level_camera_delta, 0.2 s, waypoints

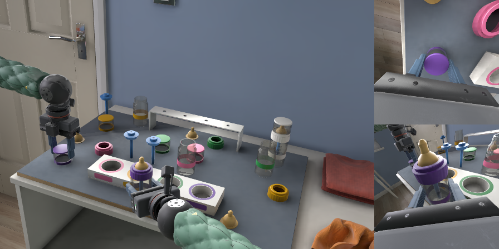R -84 601 809, -47 22 85, 87 0 48, 54. L -347 629 998, 0 100 0, 93 0 -36, 53. Base. Camera 675, 3 45 89, 100 -6 0

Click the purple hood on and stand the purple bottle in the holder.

R500500500500500500490 L500495500500500500496 B500500500
